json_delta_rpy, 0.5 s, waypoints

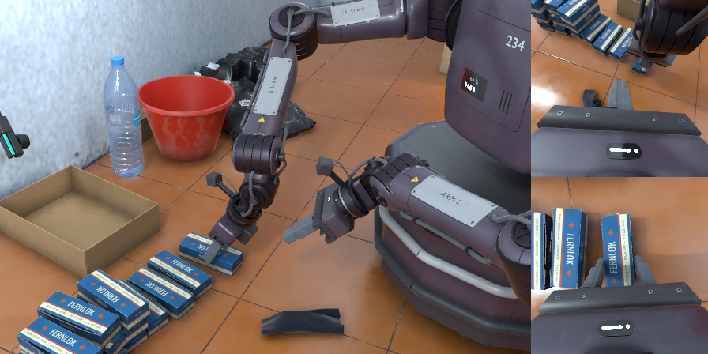R 542 -229 34, 31 -34 -89, -75 -66 -1, 50. L 445 -74 159, 64 -37 -67, -49 -87 0, 0. Camera 814 699 798, -32 -79 -52, -93 35 4

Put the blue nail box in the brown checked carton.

{"right": {"position": {"x": -0.4, "y": 0.9, "z": 40.8}, "rotation": {"roll": 0.2, "pitch": 0.4, "yaw": 0.1}, "grip": 0.42}, "left": {"rotation": {"roll": -0.1, "pitch": -0.3, "yaw": -0.2}}}
